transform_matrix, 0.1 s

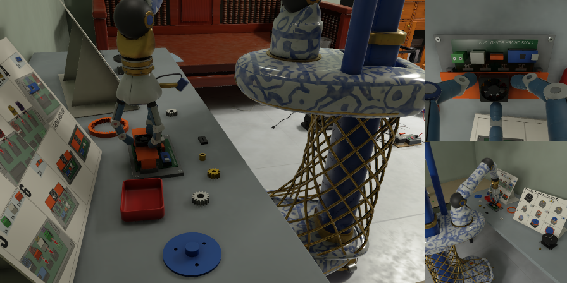R 442 363 55, -1 -1 -100, 23 97 -1, 48, tips 0 -38 146, 27 15 146, -24 14 146. Base. Camera 290 1082 427, 0 -89 -46, -100 -1 3
matrix: -0.973 0.229 -0.005 0.442 0.229 0.973 -0.006 0.363 0.004 -0.007 -1.000 0.055; gripper: 0.048; thumb: 0.000 -0.038 0.146; index: 0.027 0.015 0.146; middle: -0.024 0.014 0.146
base: 0.000 0.000 0.000

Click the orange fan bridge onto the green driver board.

gripper: 0.052; thumb: 0.000 -0.036 0.146; index: 0.029 0.017 0.146; middle: -0.028 0.016 0.146
